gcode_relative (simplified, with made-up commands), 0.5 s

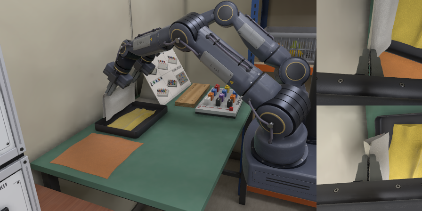R 739 -139 174, 57 0 -82, -82 -1 -57, 2. L 741 55 173, 57 0 -82, -82 0 -57, 2. Base. Camera 35 970 550, 43 -83 -37, -89 -45 -4

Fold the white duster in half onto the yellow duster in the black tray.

T1 G91 G1 X20.0 Y-11.0 Z-20.1 A0.0 B0.0 C0.0 S2.7
T2 G91 G1 X20.2 Y-10.9 Z-19.7 A0.0 B0.0 C0.0 S3.0
